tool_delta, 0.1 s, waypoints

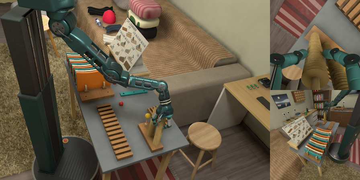R 271 1026 884, 0 100 0, -55 0 84, 36, tips 0 -26 153, 23 13 153, -23 13 153. Base. Camera 2014, 8 66 75, 99 -11 0

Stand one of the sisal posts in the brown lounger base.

R500500500500500499481t500525487i469483480m531483480 B500500500
